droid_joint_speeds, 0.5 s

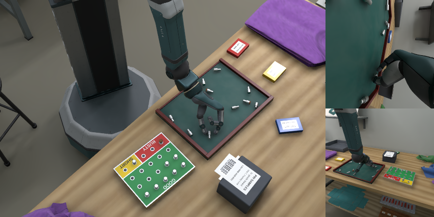R joints -23 85 84 -45 -60, 647 222 22, 66 -29 -69, 40 92 0, 9, tips 15 29 124, 15 64 125, 6 43 74. Torso joints 840. Camera 1164 -145 1133, -50 19 -84, 38 93 -1

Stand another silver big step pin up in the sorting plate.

[-0.01, 0.14, -0.04, -0.36, -0.18, 1.00, 0.001, 0.013, 0.000, 0.002, -0.017, 0.000, 0.000, 0.000, 0.000, 0.000]
